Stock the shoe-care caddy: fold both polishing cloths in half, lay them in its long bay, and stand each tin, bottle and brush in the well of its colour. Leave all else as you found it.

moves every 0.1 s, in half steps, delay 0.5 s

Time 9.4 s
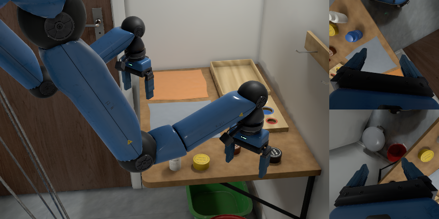C532 R551682461500600500423500564094e480638427 L471667543500600500423500564094e406633504

hold
B501501499
B503504497
B506508494
B510511490
B513514487
B516518484
B519522482
B522525479
L499500502 B525527476
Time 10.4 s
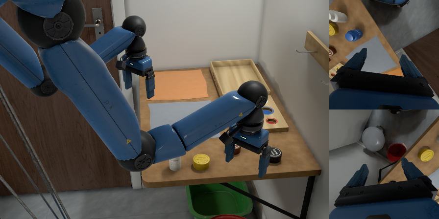C532 R550682461500600500425500566094e479638429 L473667545500600500425500566094e406633508

B527530473
B529533472
B531535470
B534536468
B535538466
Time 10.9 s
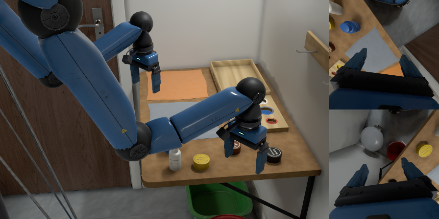C532 R550682466500600500430500571094e476638440 L479667556500600500430500571094e410633523

B536539465
B537540464
B538541464
B538541464
B538542464
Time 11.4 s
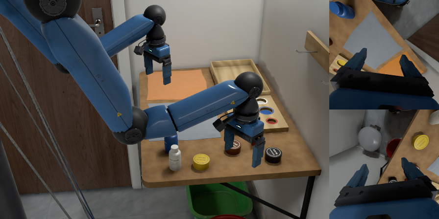C532 R550682474500600500439500579094e474638456 L490667571500600500439500579094e418633548

B537541464
B537540464
B536539465
B535538466
B533537468
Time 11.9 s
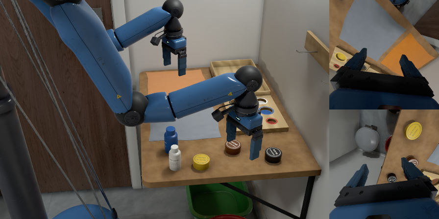C532 R552682484500600500450500587094e474638476 L506667588500600500450500587094e431633574

B531535470
B530533471
R498498499 B528530473
B525528476
B522525478
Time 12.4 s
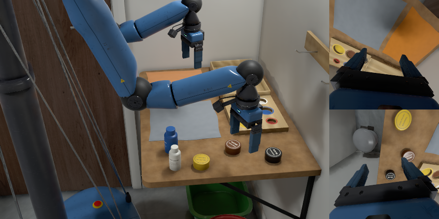C532 R555682492500600500462500593094e476638495 L523667601500600500462500593094e447633598

B519522481
B516518484
B513515487
B511512490
B507509493
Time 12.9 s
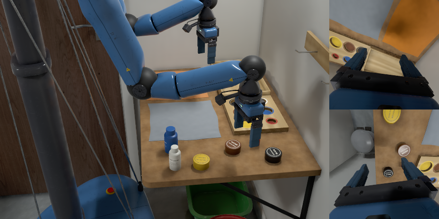C532 R557682498500600500472500596094e479638509 L537667610500600500472500596094e461633614

B504505496
hold
hold
hold
hold
